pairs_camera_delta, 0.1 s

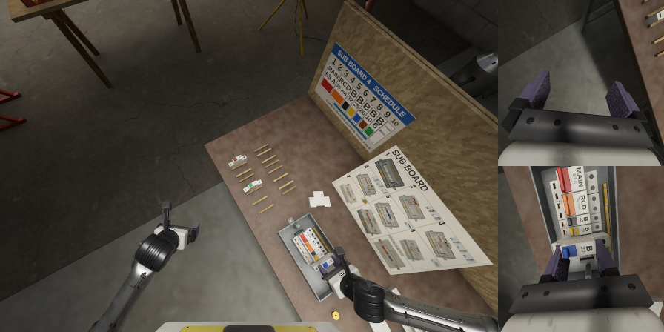R 280 354 689, -21 0 98, 87 -46 19, 45. L -233 214 686, 6 -7 100, 99 12 -5, 94. Base. Head 0 69. Camera 891, 0 -36 -93

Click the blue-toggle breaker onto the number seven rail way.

R: position x=-1 y=+8 z=+27 grip=-15 | L: position x=+0 y=+0 z=+0 | base forward=+0 left=+0 turn_left=+0.0
